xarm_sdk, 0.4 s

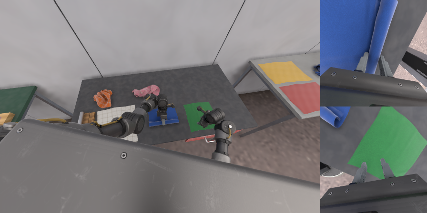R 480 -217 873, 24 10 -97, 90 -40 19, 40. L 433 56 824, -35 -13 -93, -87 -32 37, 32. Base. Head 12 60. Camera 115 14 1623, 49 10 -87, 21 -98 0
right.set_servo_cartesian([479.6, -217.1, 873.1, 169.1, -10.7, 68.1])
right.set_gripper_position(311)
left.set_servo_cartesian([432.6, 55.8, 824.0, 158.2, 0.2, -69.8])
left.set_gripper_position(244)
base.move(0.0, 0.0, 0.0)
head.move(12.0, 60.0)

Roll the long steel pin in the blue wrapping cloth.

right.set_servo_cartesian([479.7, -217.2, 873.0, 169.1, -10.7, 68.1])
left.set_servo_cartesian([433.1, 57.0, 823.5, 155.9, 0.3, -69.7])
left.set_gripper_position(197)
